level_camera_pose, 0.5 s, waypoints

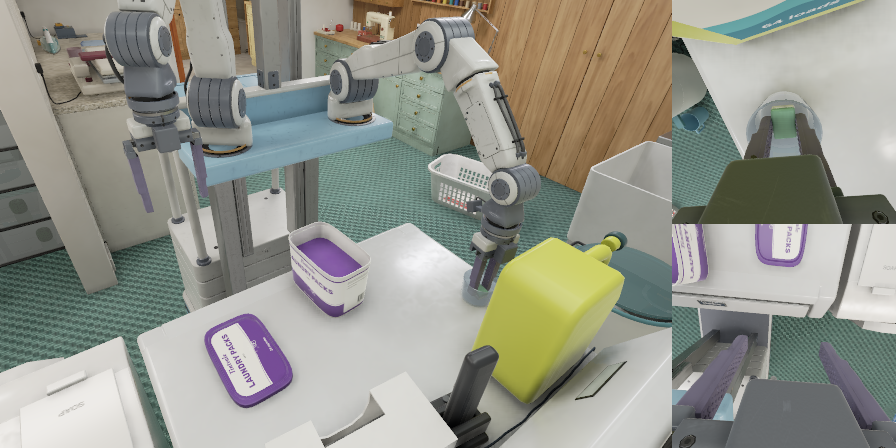R -258 350 564, 0 100 0, -82 0 -57, 80. L 320 565 588, 0 100 0, -92 0 -40, 25. Camera 595, 2 58 82, 100 -3 0
R435588391500600500418500443080 L580641397500600500408500460025

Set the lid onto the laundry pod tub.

L580641397500600500408500460040
